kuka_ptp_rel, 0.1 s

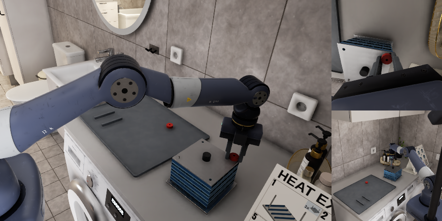R joints 13 73 20 0 87 122, 716 -151 125, 0 1 -100, 70 -71 -1, 29. Torso joints 588. Base. Camera 239 -547 618, 42 75 -51, 88 -47 5

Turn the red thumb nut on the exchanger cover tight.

PTP_REL {A1 -0.01, A2 0.02, A3 -0.03, A4 -0.04, A5 0.01, A6 11.54}
GRIP(0.0)
